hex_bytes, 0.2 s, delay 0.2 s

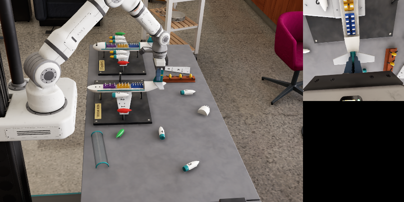R 79 932 1615, 0 100 0, -11 0 99, 5. Base. Camera 1073, 3 55 83, 100 -5 0

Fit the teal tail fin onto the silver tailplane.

7FF8007DA800800800FFF800800800
